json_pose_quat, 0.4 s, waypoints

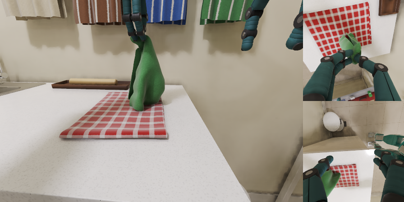R 434 -149 1097, 1 0 -100, -100 1 -1, 100, tips 0 -59 145, 12 58 147, -12 58 147. L 585 78 1124, 20 -4 -98, 96 -18 20, 1, tips 0 9 144, 12 -9 145, -12 -9 146. Base. Head 6 20. Camera 201 9 1077, 93 9 -34, 10 -100 0
{"right": {"position": [0.434, -0.149, 1.097], "rotation": [0.003, -0.705, 0.709, -0.001], "gripper": 0.100, "thumb": [0.000, -0.059, 0.145], "index": [0.012, 0.058, 0.147], "middle": [-0.012, 0.058, 0.147]}, "left": {"position": [0.585, 0.078, 1.124], "rotation": [0.081, 0.764, 0.637, 0.062], "gripper": 0.001, "thumb": [0.000, 0.009, 0.144], "index": [0.012, -0.009, 0.145], "middle": [-0.012, -0.009, 0.146]}, "base": [0.000, 0.000, 0.000], "head": [0.098, 0.352]}

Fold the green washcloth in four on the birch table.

{"right": {"thumb": [0.000, -0.059, 0.146], "middle": [-0.012, 0.058, 0.146]}, "left": {"position": [0.579, 0.075, 1.144], "rotation": [0.095, 0.760, 0.638, 0.076], "gripper": 0.000, "thumb": [0.000, -0.002, 0.139], "index": [0.012, 0.000, 0.142], "middle": [-0.012, -0.001, 0.142]}}
